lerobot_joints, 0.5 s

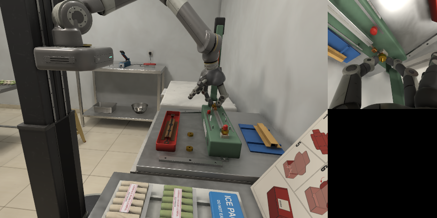R joints -46 59 -48 104 71 54 156, 645 153 100, 21 23 -95, -74 67 0, 18, tips 0 -22 177, 30 125 156, 0 20 179, -30 125 157. Torso joints 945. Base. Camera 498 -794 366, -9 94 -32, 99 11 3
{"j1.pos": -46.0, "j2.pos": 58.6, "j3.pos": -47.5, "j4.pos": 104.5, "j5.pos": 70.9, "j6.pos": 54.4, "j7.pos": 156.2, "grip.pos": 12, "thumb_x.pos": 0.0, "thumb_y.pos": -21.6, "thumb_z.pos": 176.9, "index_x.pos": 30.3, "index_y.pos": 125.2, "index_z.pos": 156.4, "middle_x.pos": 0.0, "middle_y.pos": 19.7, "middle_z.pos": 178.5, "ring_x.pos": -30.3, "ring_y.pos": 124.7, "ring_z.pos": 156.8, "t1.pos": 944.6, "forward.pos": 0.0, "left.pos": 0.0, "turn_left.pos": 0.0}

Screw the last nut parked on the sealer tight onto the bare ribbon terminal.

{"j1.pos": -41.3, "j2.pos": 56.9, "j3.pos": -44.5, "j4.pos": 101.6, "j5.pos": 62.8, "j6.pos": 58.6, "j7.pos": 142.9, "grip.pos": 1, "thumb_x.pos": 0.0, "thumb_y.pos": -14.2, "thumb_z.pos": 173.3, "index_x.pos": 30.3, "index_y.pos": 119.2, "index_z.pos": 161.4, "middle_x.pos": 0.0, "middle_y.pos": 9.3, "middle_z.pos": 174.5, "ring_x.pos": -30.3, "ring_y.pos": 118.8, "ring_z.pos": 161.7, "t1.pos": 944.7, "forward.pos": -0.1, "left.pos": 0.0, "turn_left.pos": 0.0}
